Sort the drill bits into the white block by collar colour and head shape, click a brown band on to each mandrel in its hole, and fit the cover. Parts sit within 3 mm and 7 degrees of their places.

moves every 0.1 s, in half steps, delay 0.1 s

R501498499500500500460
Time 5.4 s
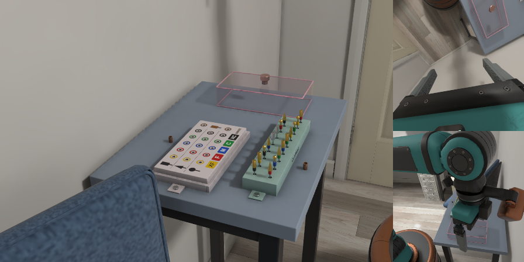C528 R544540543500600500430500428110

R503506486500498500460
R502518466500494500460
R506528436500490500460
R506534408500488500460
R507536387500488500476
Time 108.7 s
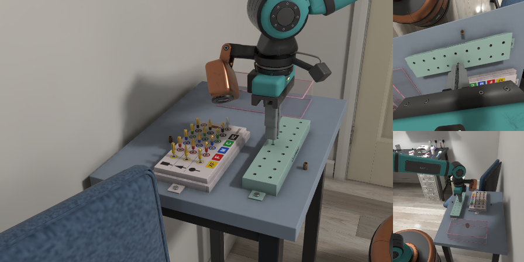C528 R531600431500600500457500410004

R500438503500500500506
R487434510
R471440522
R444454540
R421472557
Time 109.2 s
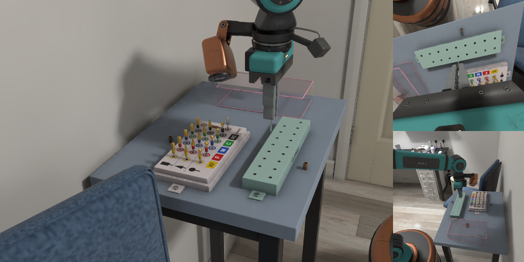C528 R530589432500600500457500410005

R405486572
R396494578
R396498578
R403504573
R423520559
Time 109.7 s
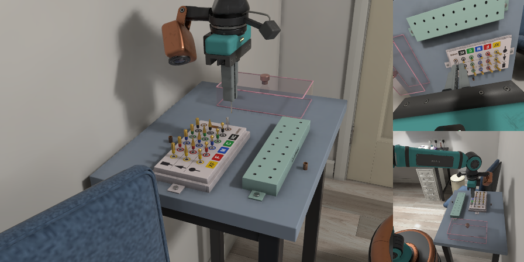C528 R511586446501600499457500410005

R445536542
R471548524
R487550510
R497536503
R501518501
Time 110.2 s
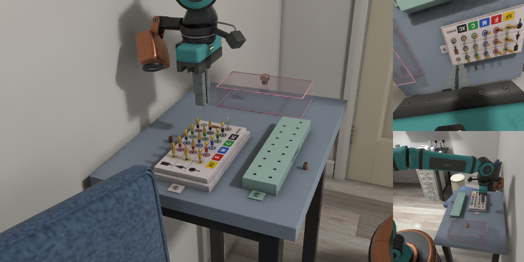C528 R499594454501600500457500410005

hold
hold
R503498500
hold
R503502500
R501508499
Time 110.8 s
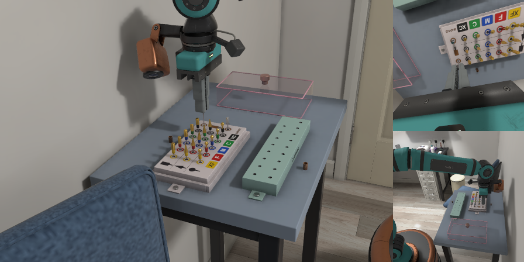C528 R499596454500600500457500410005

R501516499
R501522499
R503520500
hold
R501504501500500503512
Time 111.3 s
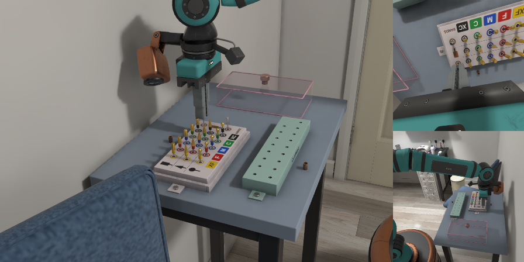C528 R499600454501600500457500410005

hold
hold
R503498500500500500500
hold
hold
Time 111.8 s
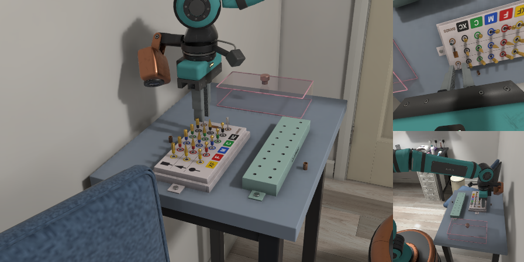C528 R499600454500600500457500410017

R503478500
R506460497
R518450487
R534454474500500500505
R557466455
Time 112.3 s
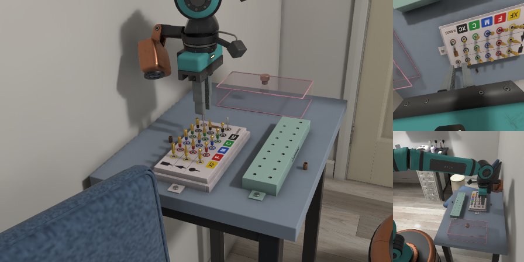C528 R500595453500600500457500410017

R574480441
R588488430
R595494425
R598496425
R598496425
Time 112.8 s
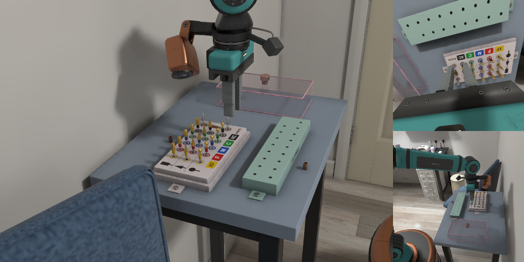C528 R516592440500600500457500410022

R598498425
R597498424
R595502425
R591508430
R576526443
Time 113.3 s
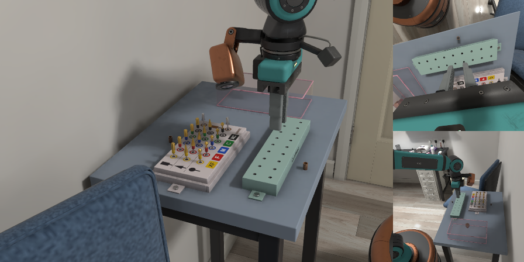C528 R535592425500600500457500410022

R557544455
R535560473
R518562487
R507546496
hold
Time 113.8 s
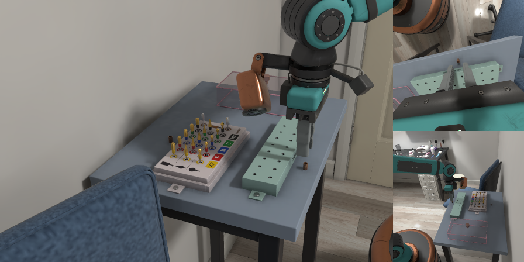C528 R544602418500600500457500410022

hold
hold
hold
R503510500
R503522500
R503526500
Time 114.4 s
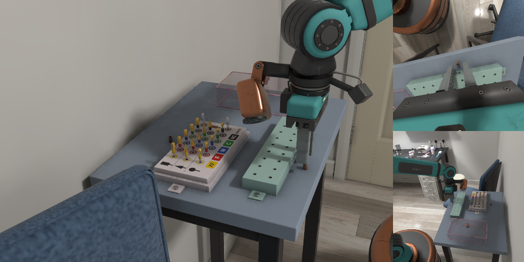C528 R544605418500600500457500410022

R503522500
hold
R503504500
hold
R503498500500500500485
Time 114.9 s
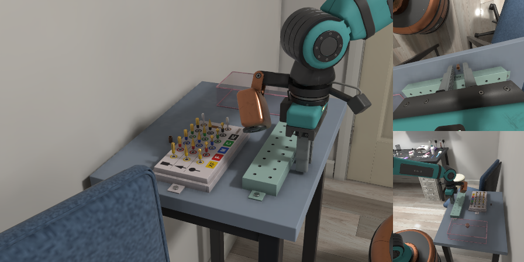C528 R544609418500600500457500410022

hold
hold
hold
R503494500
R503476500500500500497
R500452503
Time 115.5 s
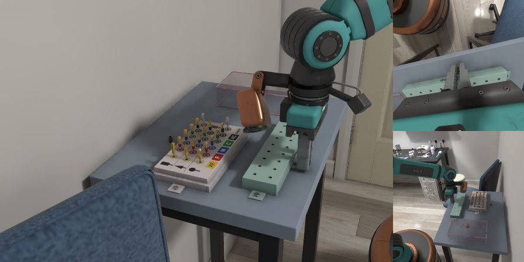C528 R544609418500600500457500410007

R489422511
R475404526
R454416544
R438444560
R426472570
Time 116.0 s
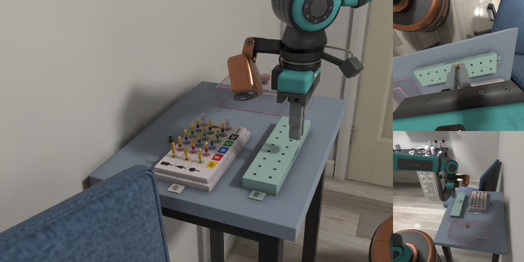C528 R539594423500600500457500410007

R420486576
R417494579501500501500
R417496579
R422498577
R426498573
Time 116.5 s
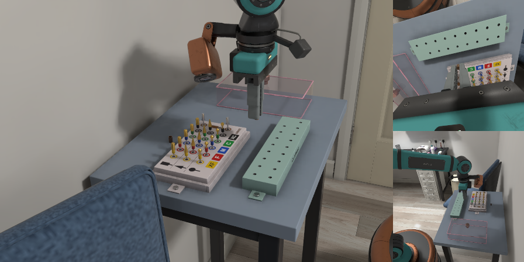C528 R521592439500600500457500410007

R438502560
R454504544
R473504527
hold
hold
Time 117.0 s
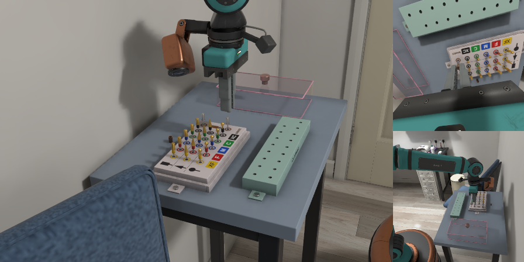C528 R511593448500600500457500410007

hold
hold
R501508501
R501518501
R501522501
R503520500
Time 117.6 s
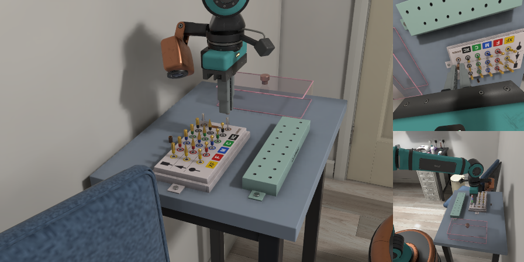C528 R511595448500600500457500410007

R503520500
R503520500
R501516499
R501508499500500500507
hold
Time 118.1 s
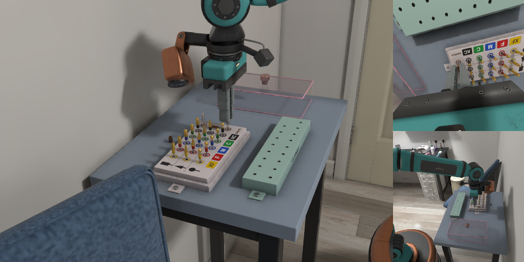C528 R511599448500600500457500410009

hold
R503498500
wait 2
R504482499
R506472497
R506472497
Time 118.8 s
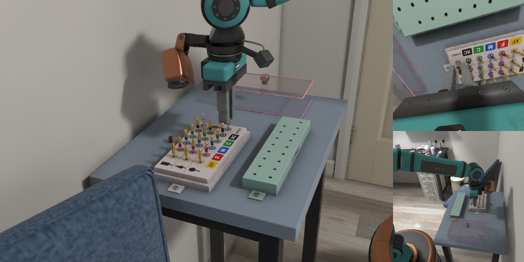C528 R511599448500600500457500410014

hold
hold
hold
R503498500500500500486
hold
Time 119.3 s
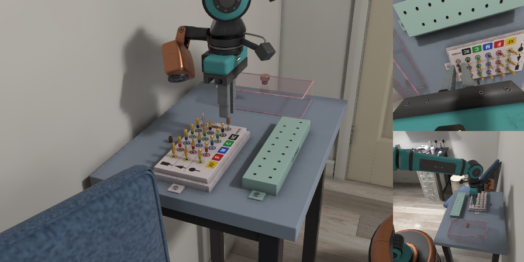C528 R511596448500600500457500410014

hold
hold
R503504500
R503514500
R503524500
R503530500
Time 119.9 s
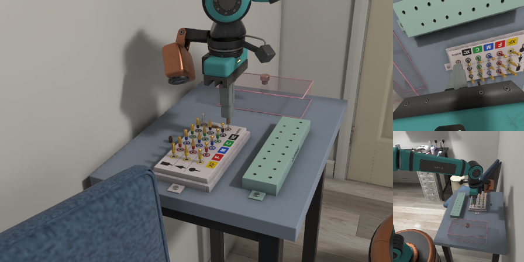C528 R512597448500600500457500410000

R503532500
hold
hold
hold
R503506500
R501482499499498499500
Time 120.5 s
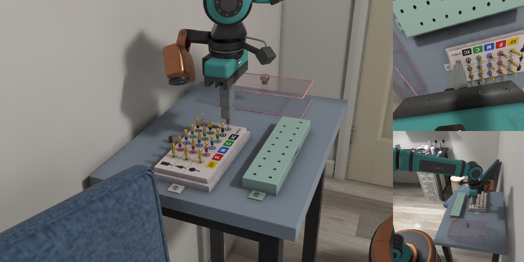C528 R511598448499600500457500410000

R490468499500486500500
R479458499500472500522
R459464499500460500500
R443476501500456500500
R432488501500454500500
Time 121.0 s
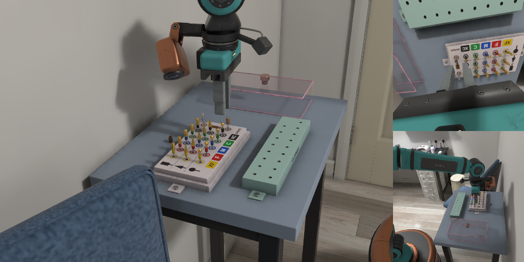C528 R507593448500600500472500404022

R428492499500454500500
R425496499500454500500
R425498499499454501500
R428502499499454501500
R434508499499454501500
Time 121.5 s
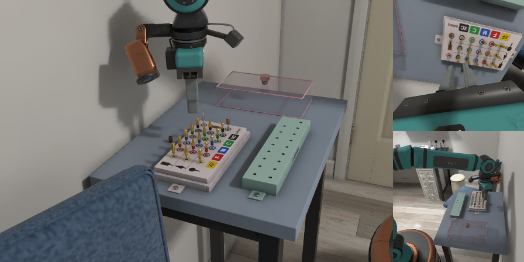C528 R493592448500600500501500400022

R445526499500454500500
R458544500500456500500
R475558500500468500500
R489560500
R499544499
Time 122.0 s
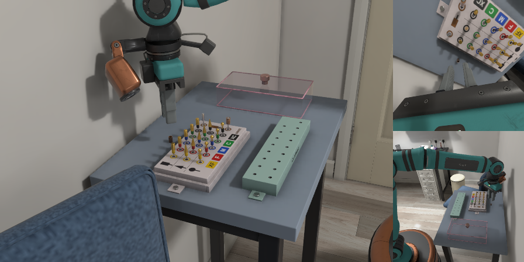C528 R482598448501600500531500405022

hold
R503506500
hold
hold
hold
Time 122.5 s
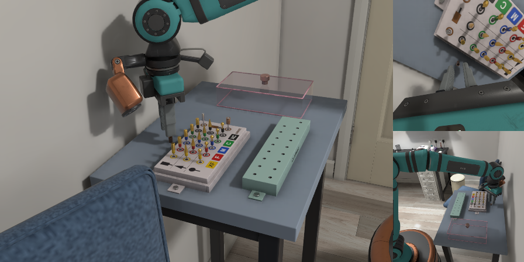C528 R481604448501600500534499406022

R503510500
R503522500
R503526500
R503520500
R503510500
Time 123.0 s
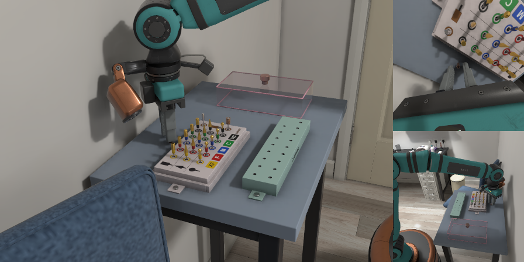C528 R481608448501600500534499406022

hold
hold
R503498500501500501485
hold
hold
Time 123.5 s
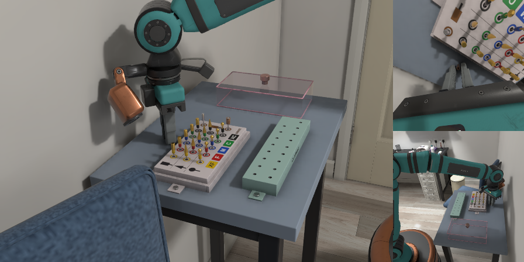C528 R482609448500600500534500406008

R503496500500500500497
R501494499
R501476499
R504452501
R518420507
R538402512
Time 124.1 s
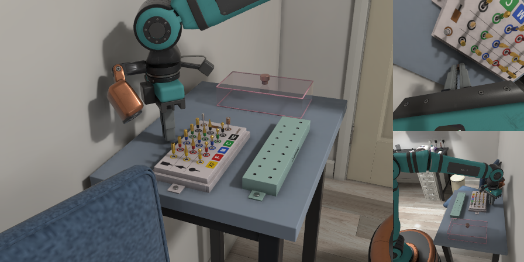C528 R481606448500600500534500406007

R568414522
R589442529
R587472529
R570492523
R543500514
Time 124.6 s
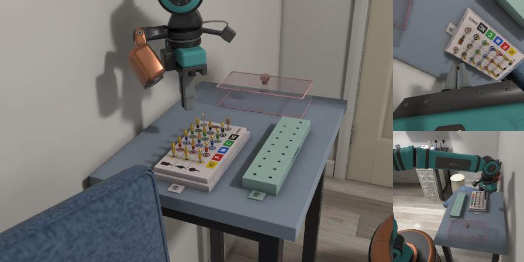C528 R494592452500600500534500406007

hold
hold
hold
hold
hold
R503508500
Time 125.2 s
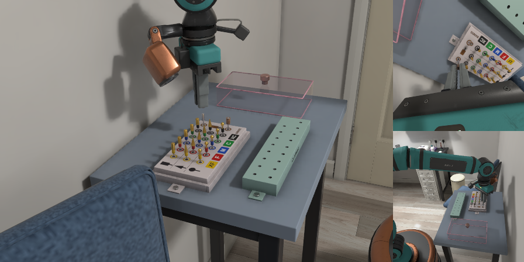C528 R499593454500600500534500406007

R501518499
R501522499
R501520499
R503520500
R504520501
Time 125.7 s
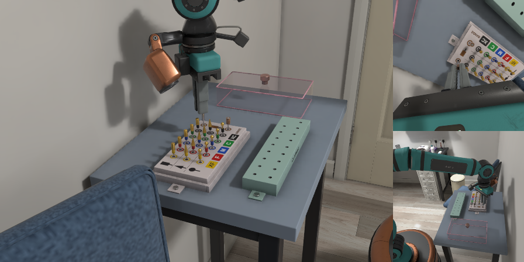C528 R499597453500600500534500406007

R504516501
R504508501499500501507
hold
R503498500
hold
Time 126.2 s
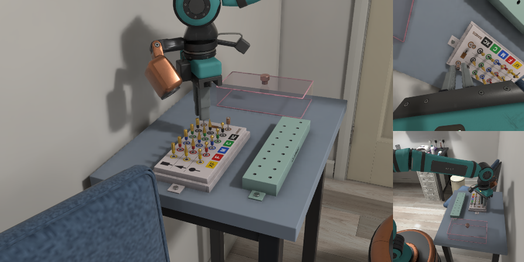C528 R499599454500600500534500406014

hold
R503482500
R503472500
R503472500
hold
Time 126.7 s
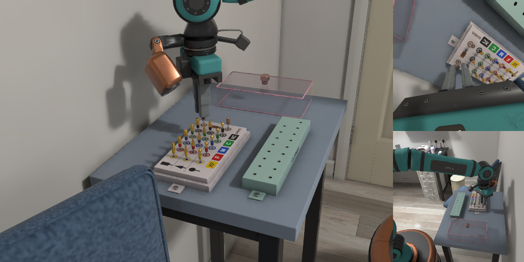C528 R499597454500600500534500406014

hold
hold
R503498500500500500486
hold
hold
hold
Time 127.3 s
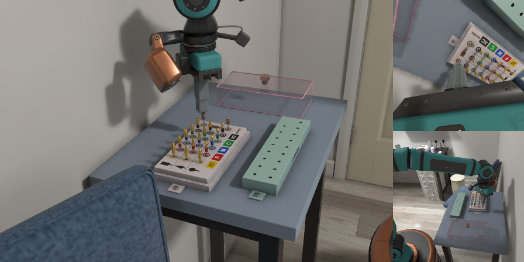C528 R499596454500600500534500406000

R503502500
R503512500
R503522500
R503530500
R503530500
hold
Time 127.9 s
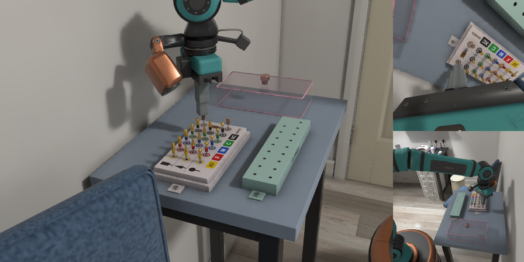C528 R499598454500600500534500406000

hold
hold
R500504500
R503480503
R517456514
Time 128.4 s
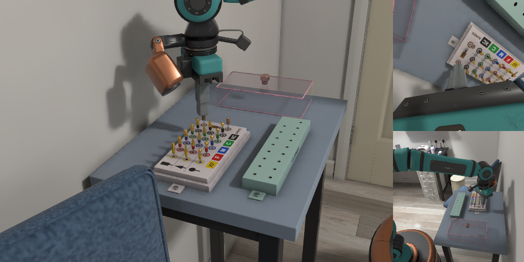C528 R499598454500600500534500406000

R536438532500500500540
R561440554
R577462573
R590480585
R596490594
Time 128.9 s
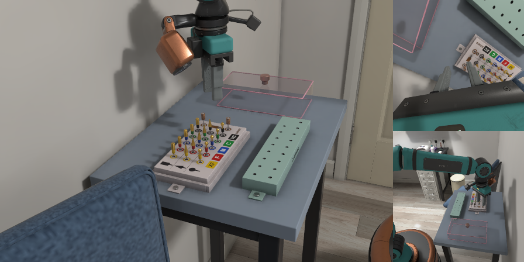C528 R506589461500600499534499406040

R599494596
R599496596
R596498594
R592500587
R576504571
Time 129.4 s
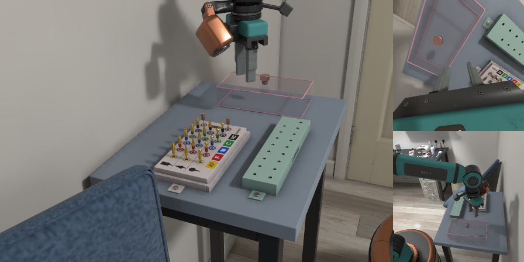C528 R525589480500600499534499406040

R559506554
R536506532
hold
hold
hold
